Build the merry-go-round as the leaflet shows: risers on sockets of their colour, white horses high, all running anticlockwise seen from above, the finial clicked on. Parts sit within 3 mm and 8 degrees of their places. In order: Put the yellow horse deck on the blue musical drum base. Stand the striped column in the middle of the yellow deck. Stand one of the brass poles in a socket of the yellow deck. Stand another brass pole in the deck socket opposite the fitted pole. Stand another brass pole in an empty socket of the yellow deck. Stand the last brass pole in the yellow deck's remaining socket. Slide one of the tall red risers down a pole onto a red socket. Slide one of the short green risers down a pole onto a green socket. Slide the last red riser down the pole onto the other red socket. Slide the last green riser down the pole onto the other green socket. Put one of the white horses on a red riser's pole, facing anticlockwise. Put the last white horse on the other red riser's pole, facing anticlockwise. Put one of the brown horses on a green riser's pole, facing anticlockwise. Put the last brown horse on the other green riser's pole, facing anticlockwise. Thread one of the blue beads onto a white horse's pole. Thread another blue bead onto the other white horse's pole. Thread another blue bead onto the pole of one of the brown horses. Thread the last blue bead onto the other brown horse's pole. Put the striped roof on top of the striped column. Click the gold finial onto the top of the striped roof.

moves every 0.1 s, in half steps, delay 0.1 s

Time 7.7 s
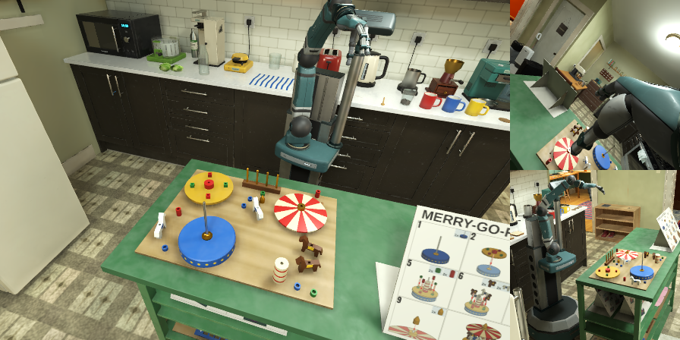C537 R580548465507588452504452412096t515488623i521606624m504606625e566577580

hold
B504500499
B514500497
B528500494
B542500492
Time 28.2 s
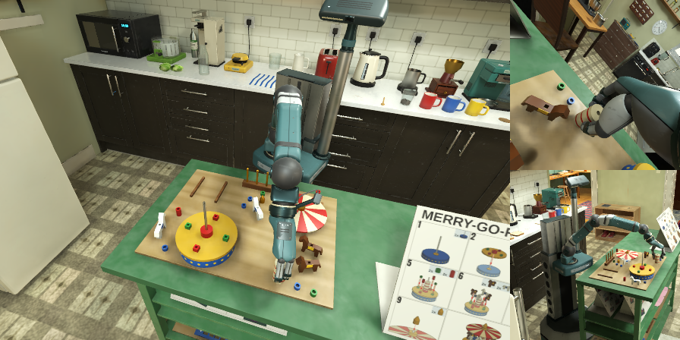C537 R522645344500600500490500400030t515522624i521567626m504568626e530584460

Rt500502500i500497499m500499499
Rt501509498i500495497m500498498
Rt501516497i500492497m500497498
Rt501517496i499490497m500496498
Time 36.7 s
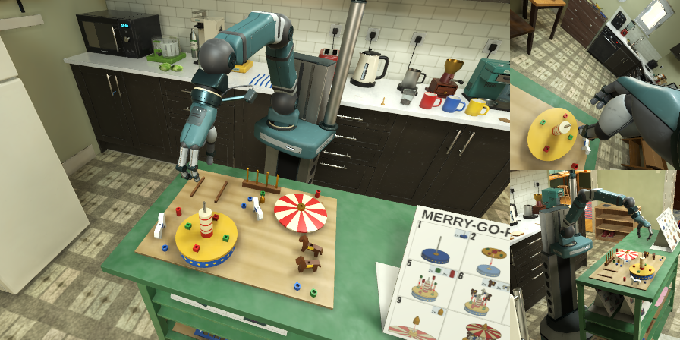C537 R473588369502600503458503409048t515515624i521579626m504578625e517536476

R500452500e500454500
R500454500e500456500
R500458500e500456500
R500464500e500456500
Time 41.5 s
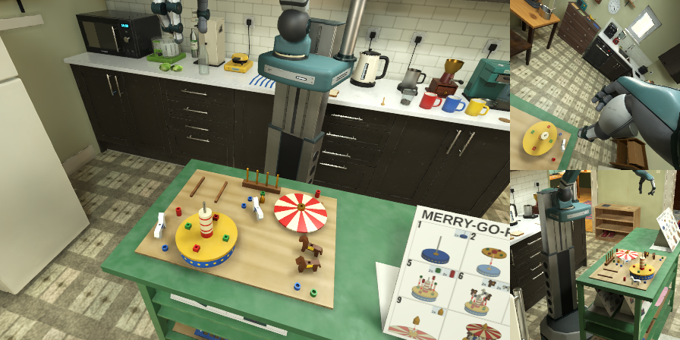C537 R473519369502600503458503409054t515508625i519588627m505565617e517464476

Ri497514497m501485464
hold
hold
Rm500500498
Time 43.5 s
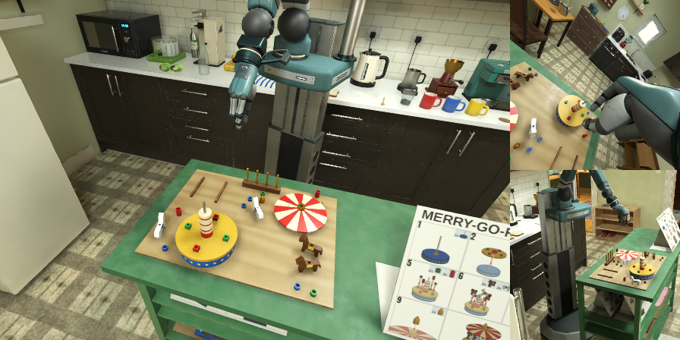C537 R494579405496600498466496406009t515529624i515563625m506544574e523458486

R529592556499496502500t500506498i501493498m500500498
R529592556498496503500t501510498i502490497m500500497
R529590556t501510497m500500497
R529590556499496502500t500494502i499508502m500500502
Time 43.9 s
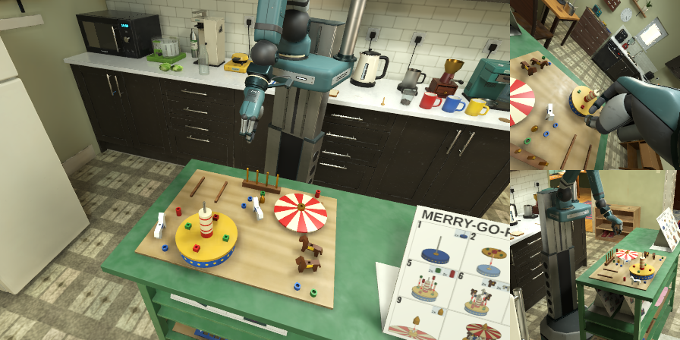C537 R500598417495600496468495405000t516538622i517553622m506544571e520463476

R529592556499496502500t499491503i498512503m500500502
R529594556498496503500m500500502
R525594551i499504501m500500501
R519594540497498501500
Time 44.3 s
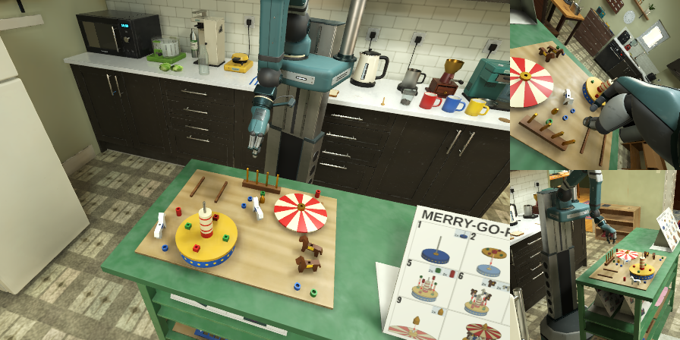C537 R506617428493600495471493405007t515531624i516562625m506544573e514476461

R512584525m500500501
R505550513
R501518506
hold
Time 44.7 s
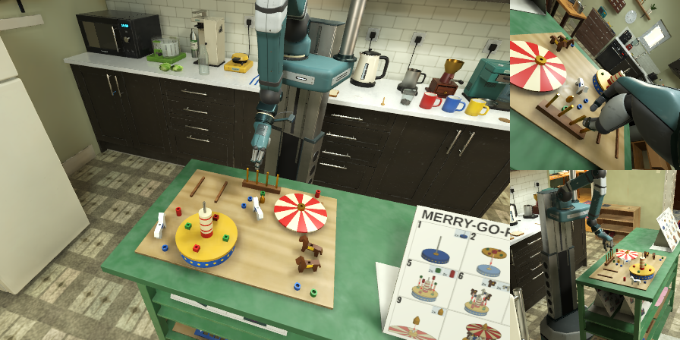C537 R508631433493600494471492405008t515530625i516563625m506544574e510494448

hold
hold
hold
hold
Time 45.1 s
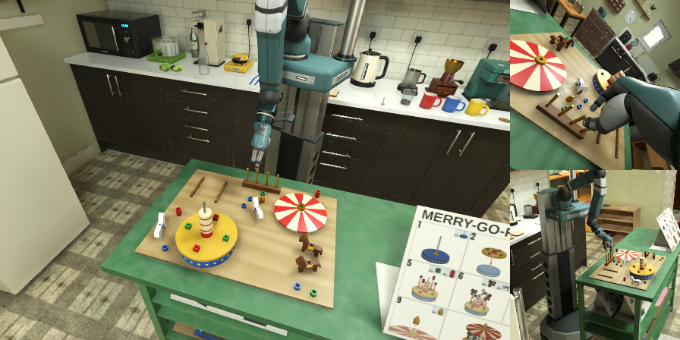C537 R508631433493600494471492405008t515530625i516563625m506544574e510494447

R498498499
hold
hold
R500500500
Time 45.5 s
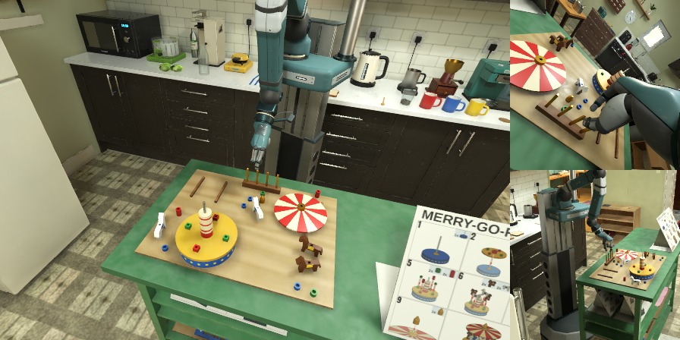C537 R508631433493600494471492405008t515530625i516563625m506544574e510494448

hold
R500512500500500500500
R498530499
R497538498
R498534499
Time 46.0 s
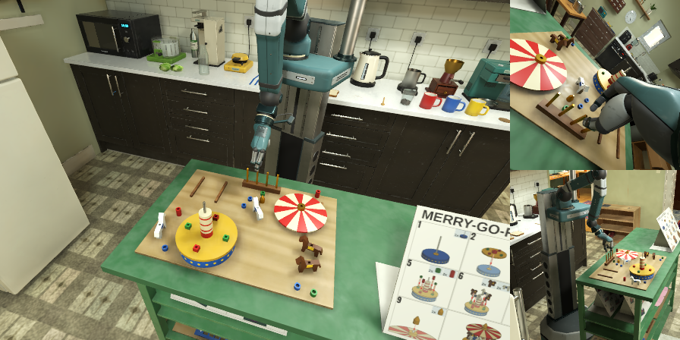C537 R508634432493600494471492405008t515530625i516563625m506544574e509497446

R500522500
hold
R500502500
hold
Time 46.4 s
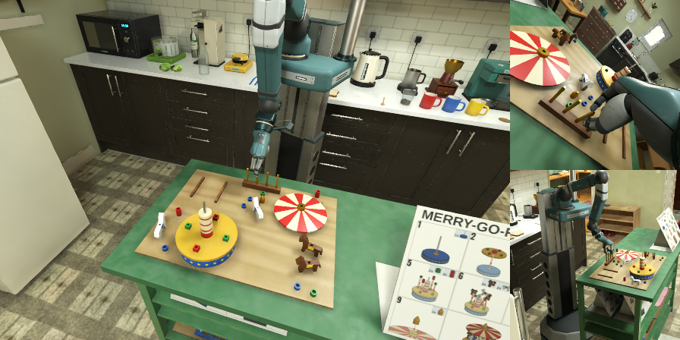C537 R508639432493600494471492405008t515530625i516563625m506544574e508502444

Rt500502500
Rt500506500i500496500
hold
Rt500505500i500495500
Rt500505500i501495500
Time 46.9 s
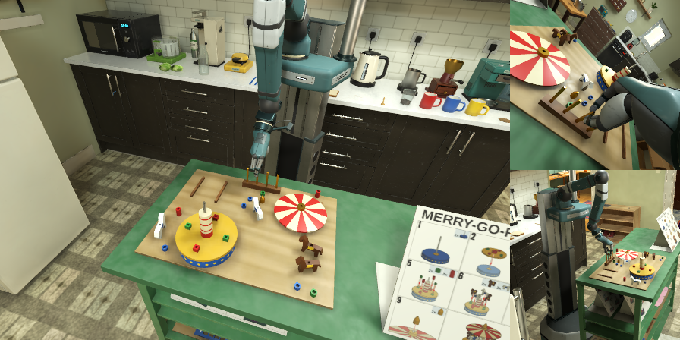C537 R508639432493600494471492405002t515535625i516560625m506544574e508502444

Rt500505500i501495500
Rt500505500i501495500
Rt500502499i500498499
Rt500505498i500495498m500500499
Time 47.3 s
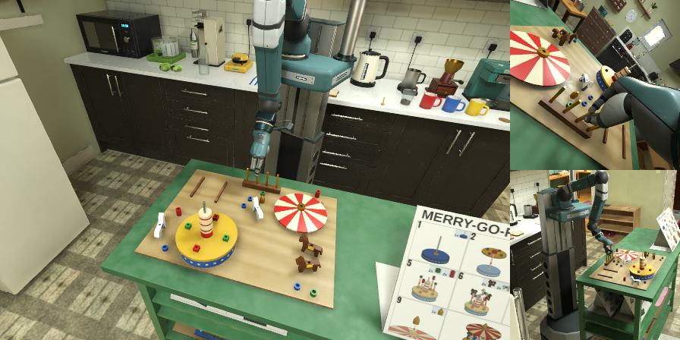C537 R508638432493600494471492405000t515538625i516556626m506544574e508502444

Rt501509496i501491496m500500497
Rt501511496i502490496
R500482500m500500497
R498452499m500500497
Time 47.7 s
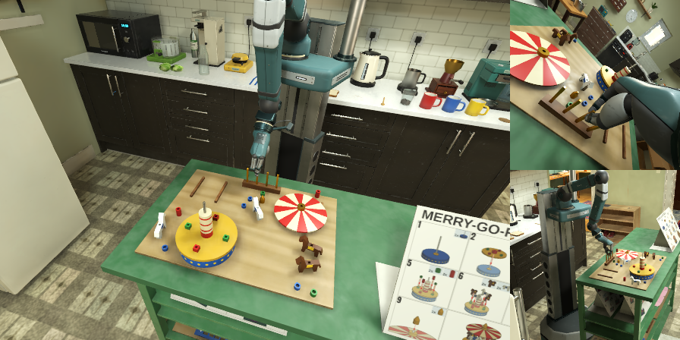C537 R508638432493600494471492405000t515539624i516555625m506544571e509501444

R491424484m500500497
R480410465500502500500m500500497
R469416440
R455430421500504500500m500500497
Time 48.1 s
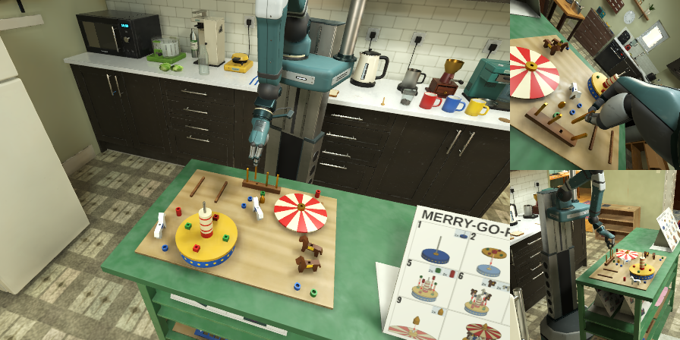C537 R505623427493600494471492405000t515539624i517555625m506544568e511487452

R448444409500504500500
R444450406501504498500
R442456404500504500500i501491497m500500497
R439462405500506500500
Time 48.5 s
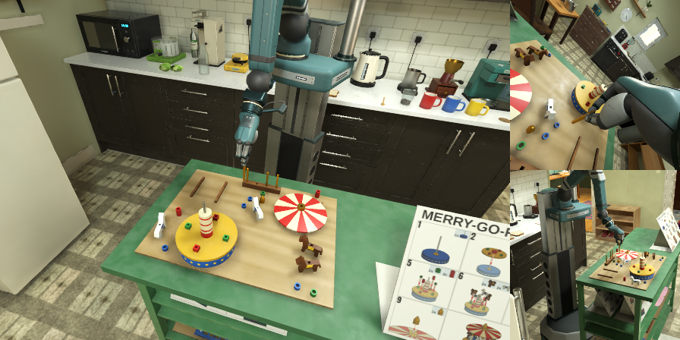C537 R495612409493600495468493406000t515539624i517555625m506544566e513476461

R435476404500506500500
R431490406500506500500
R439518419500506500500
R454548439
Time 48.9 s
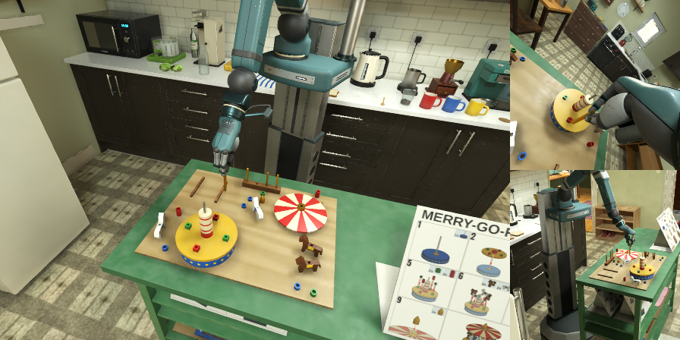C537 R481608390493600496464493407000t515539624i516555625m506544563e510479460

R473552465
R489530485
R497508498497502501500
hold
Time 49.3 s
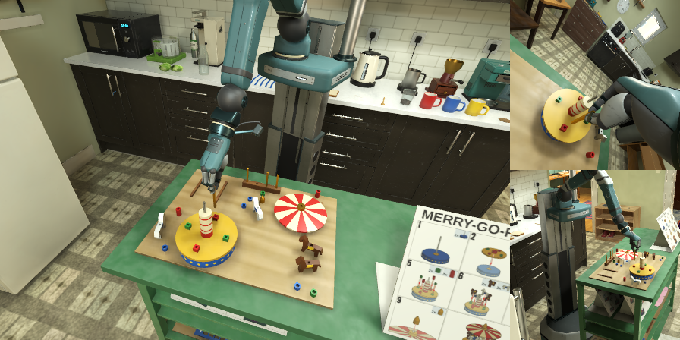C537 R477616383493600496463494407000t515539624i516555625m506544563e506488453

R501500503
hold
hold
hold
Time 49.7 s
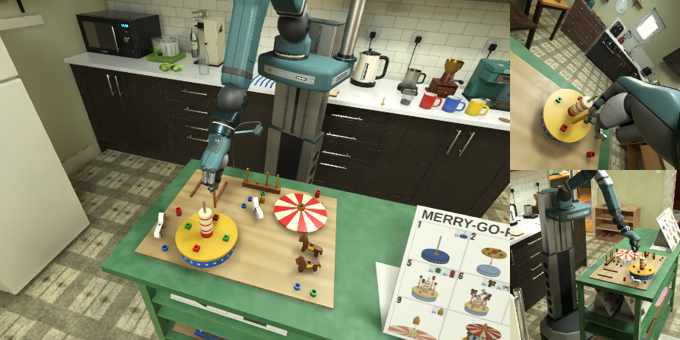C537 R477616383494600495462493408000t515539624i516555625m506544563e506488453

R502500501
R502500501
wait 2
R501524503
R501546506499498502500
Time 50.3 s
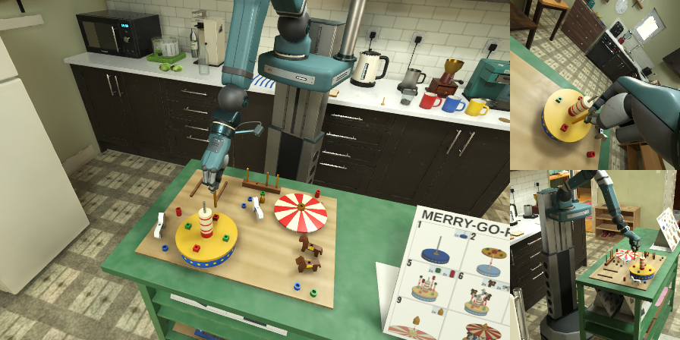C537 R477616383494600495462493408000t515539624i516555625m506544563e506488453

R501544506
R501526503
R499512502
R498508499
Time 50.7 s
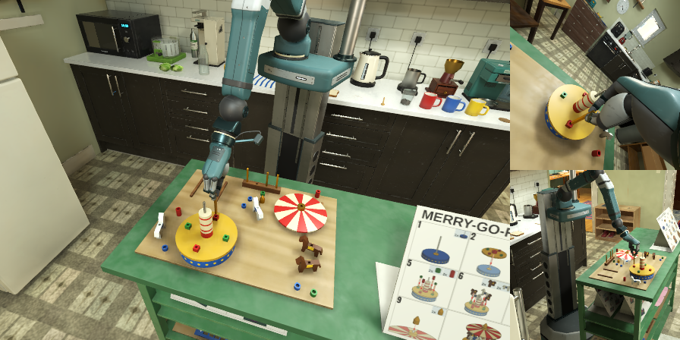C537 R477624384493600495463492407000t515539624i516555625m506544563e504494450

R498506499
hold
R500504500
R498504499
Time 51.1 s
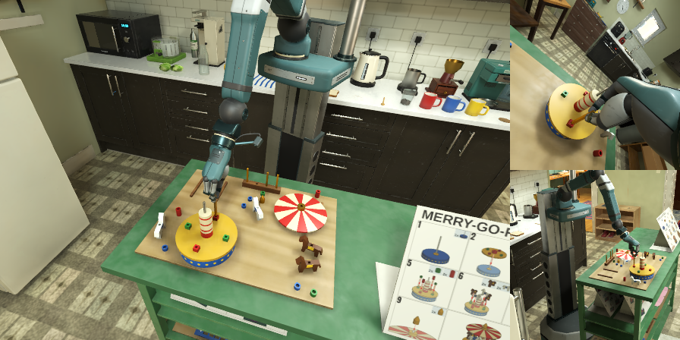C537 R477625384493600495463492407000t515539624i516555625m506544563e504495450

R498506499
R499506502
R498510503500502500500
R495514504
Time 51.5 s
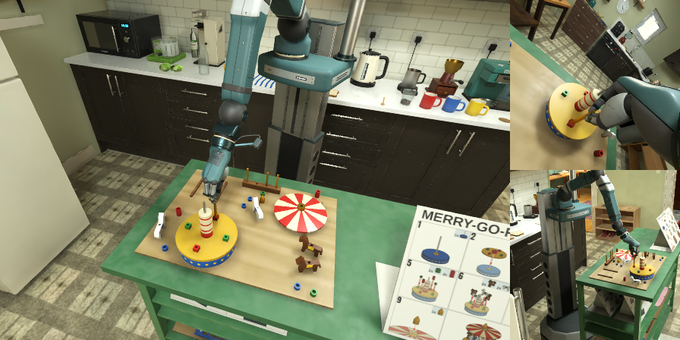C537 R477626384493600495463492407000t515539624i516555625m506544563e504496449

hold
hold
R500500500
hold
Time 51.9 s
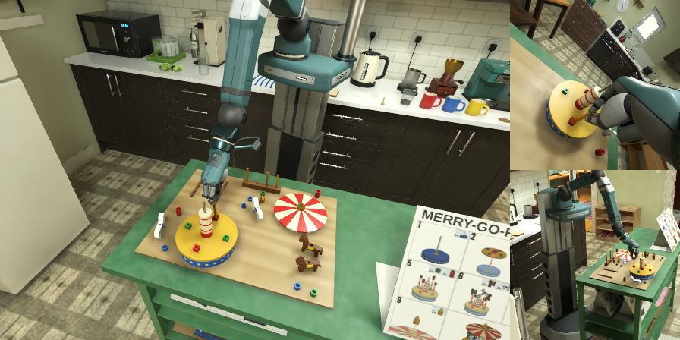C537 R476628384493600495462492408000t515539624i516555625m506544563e503497449

Rt501508498i501493498m500501499
Rt500503499i500498499m500501500
R500498500t500499500i500501500m500499500
R500494500t500497500i500503500m500499500
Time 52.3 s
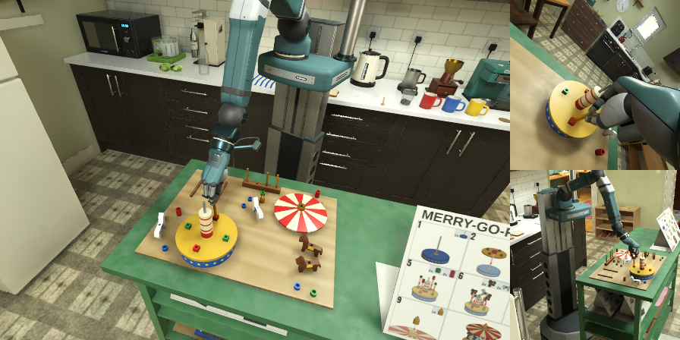C537 R476628384493600495462492408000t515539624i516556625m506545563e503497448

R500488500t500495500i499505500
R502472504t500492500i499507500m500501504
R508452510t500494500i499505500m500500504
R526438533m500500508
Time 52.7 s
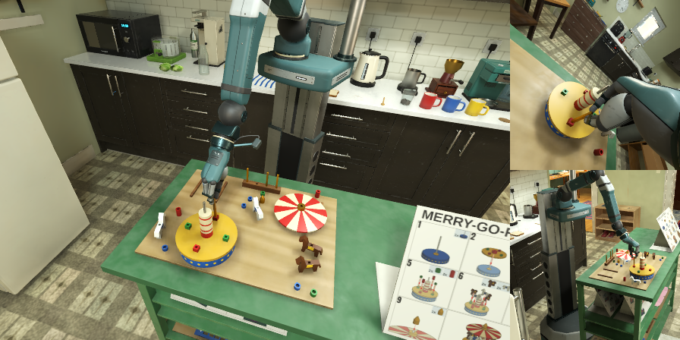C537 R476625384493600495462492408003t515534624i515561625m506544564e503495450

R547438559499498497500m500499506
R563456577m500500505
R572476583499496497500
R577492586501494498500m500500502
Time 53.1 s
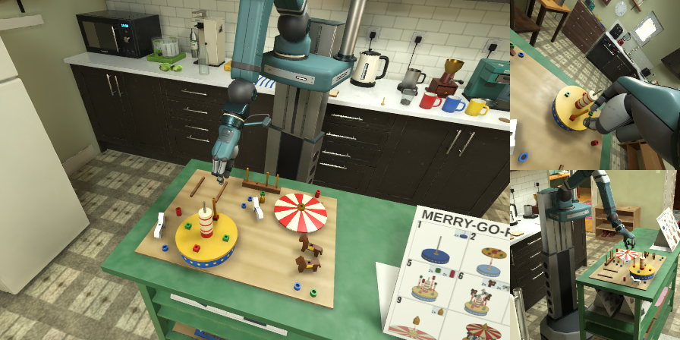C537 R484614395494600494463492407008t515531624i515564625m507543572e508482457

R579502586501492498500m500500502
R578516585499492497500
R576532584501492496500
R572546579501492496500
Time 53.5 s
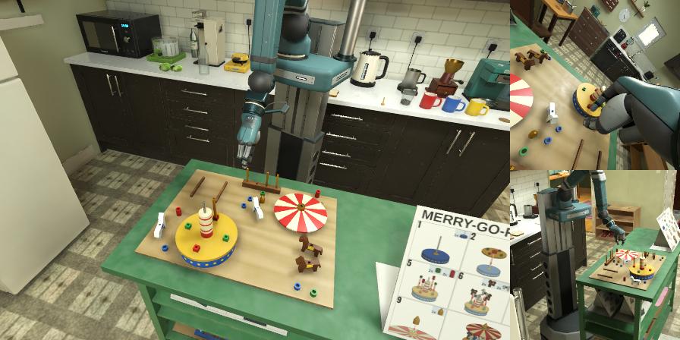C537 R500614412495600493468491406008t515531624i515564625m507543574e514477460

R567558572501492496500
R556568560499492497500
R542570545501494498500
R525548524501496498500
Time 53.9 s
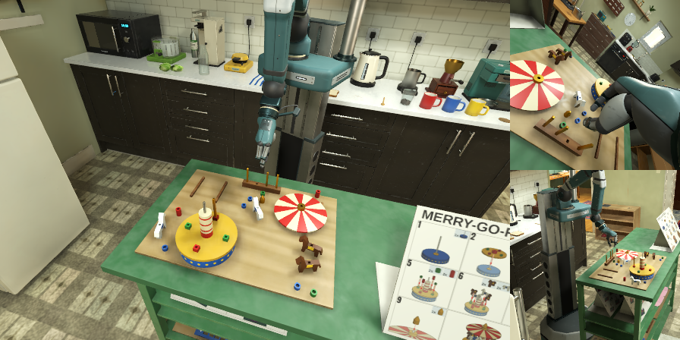C537 R513625427497600492472492404008t515530624i515564625m507543574e516487451

hold
hold
hold
R500518500
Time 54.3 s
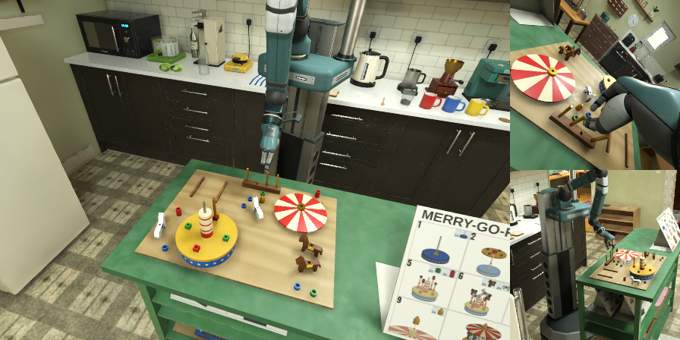C537 R516631430498600493474493404008t515530624i515564625m507543574e516494446

R503538499
R502542501
R500530500
R500516500
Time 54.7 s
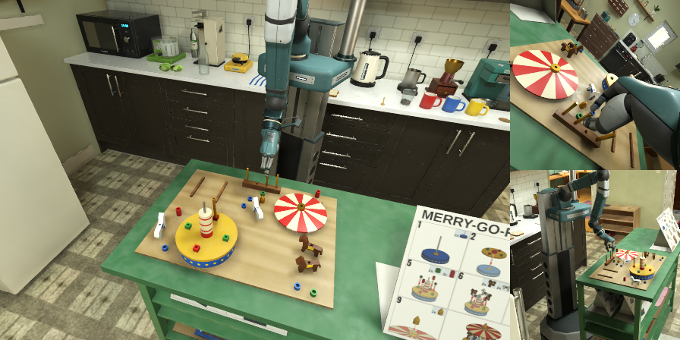C537 R516636430498600493474493404008t515530624i515564625m507543574e516500442

R500506500
hold
hold
Rt500505500i501495500
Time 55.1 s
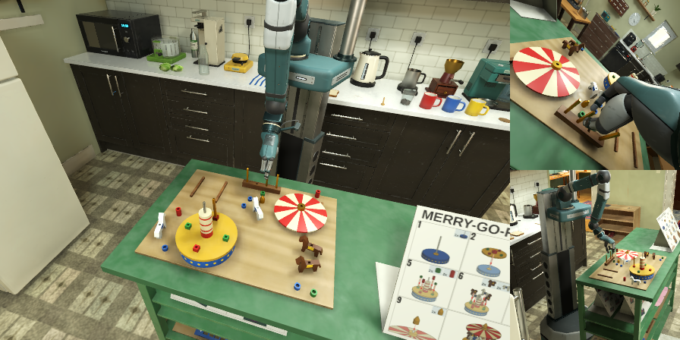C537 R516639430498600493474493404008t515530624i515564625m507543574e515503441

hold
Rt500505500i501495500
Rt500504500i500495500
Rt500504500i500495500
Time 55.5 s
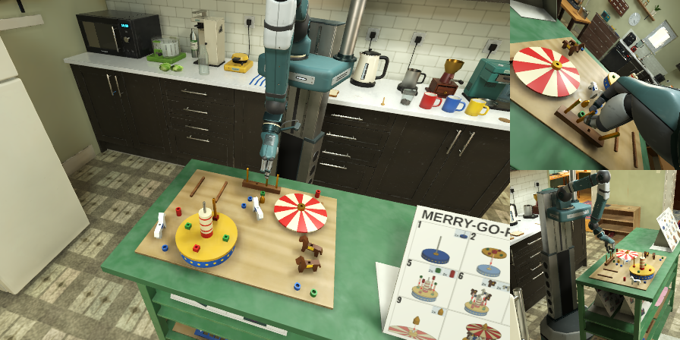C537 R516639430498600493474493404001t515535624i516559625m507544574e515502441

Rt500504500i500495500
Ri501496500
Rt500503498i501496498
Rt501507497i502492497m500500497
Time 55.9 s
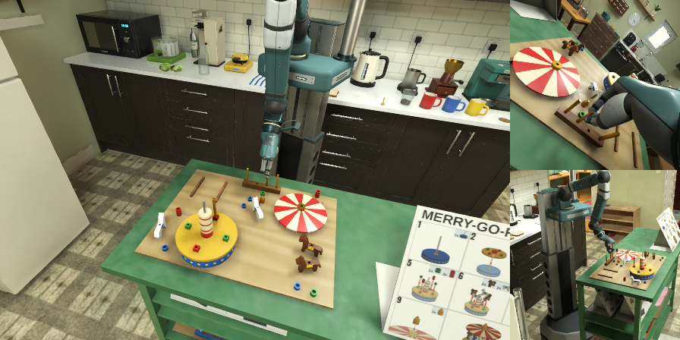C537 R516638430498600493474493404000t515538625i516556626m507544574e515502441

Rt501511496i501490496
R500496500m500500497
R500472500m500500497
R498446496i502490496m500500497
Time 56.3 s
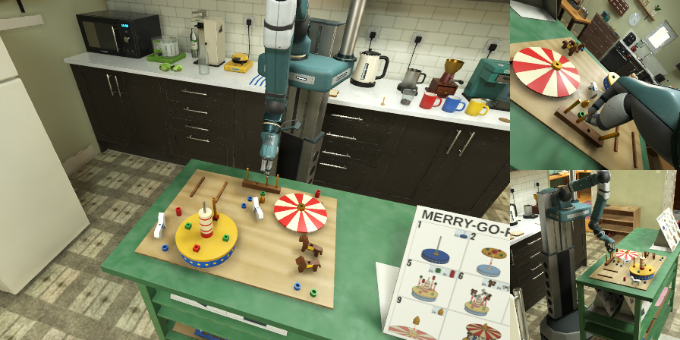C537 R516638430498600493474493404000t515539624i516555625m507544571e515502441

R490424479m500500497
R478416461500504500500
R458422445500508500500m500500497
R442436436500510500500
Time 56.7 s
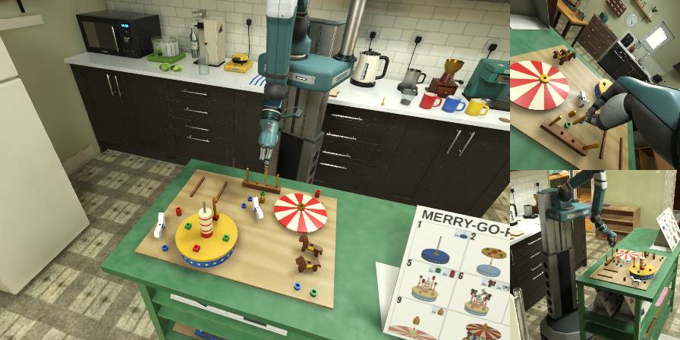C537 R514623425498600493473493404000t515538624i517554625m507544568e517487450

R431450431500512500500
R427456430500512500500m500500497
R425458429500512500500
R423460428500510500500
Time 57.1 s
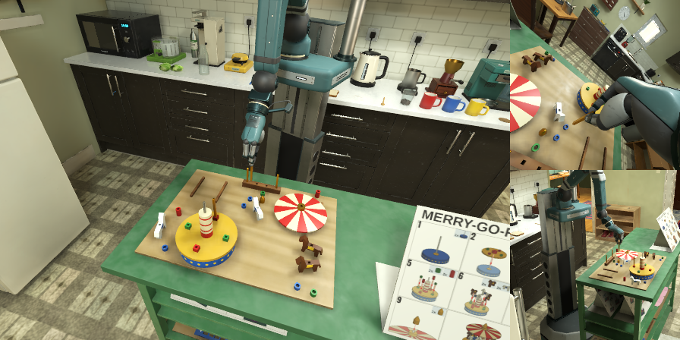C537 R500612411498600493465493407000t515538624i517554625m507544564e515477460

R424464426500510500500t502510497i501491497m500501499
R426466425499508502500
R426470420499506502500
R429476420499506502500
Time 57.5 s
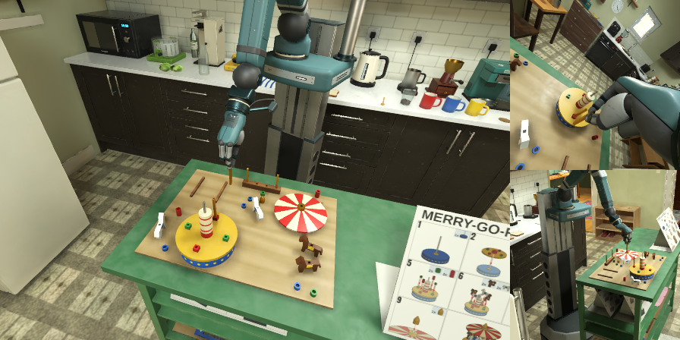C537 R485605395497600493459493409000t515539624i516555625m507545563e511476462

R431484416
R433492413500504500500
R439504409
R447520411497502501500
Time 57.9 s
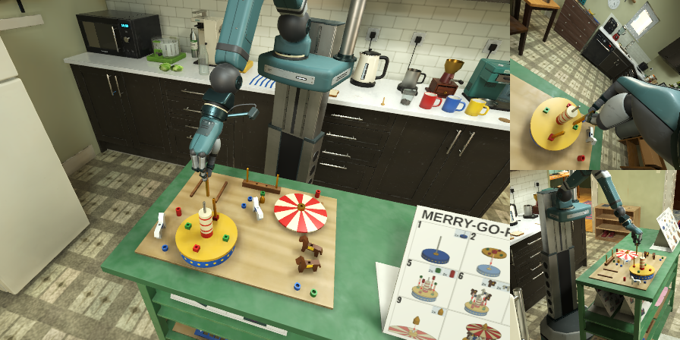C537 R471602377497600494456494410000t515539624i516555626m507545563e507482458

R461546420
R475570430497498501500
R490584447
R498584464
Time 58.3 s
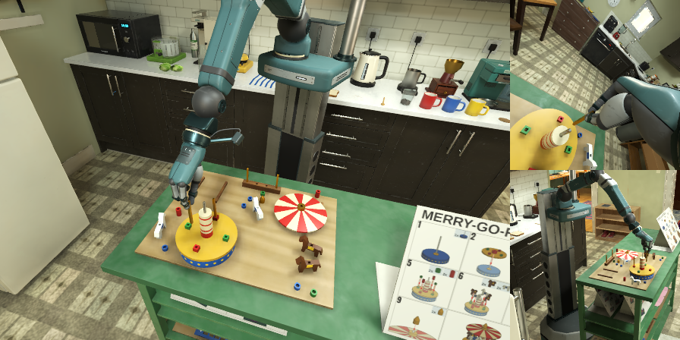C537 R464613361497600494456493410000t515539624i516555626m507545563e502497449

R502554482
R503522495499498502500
hold
hold
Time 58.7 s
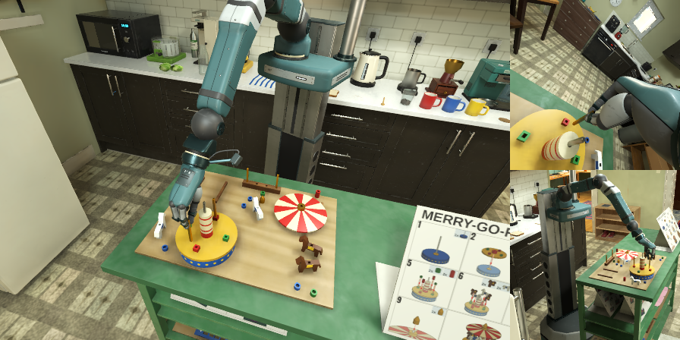C537 R464622358497600494457493410000t515539624i516555626m507545563e501508444

R512504496497498501500
R521508490497496501500
R520508492
R511504495500498500500
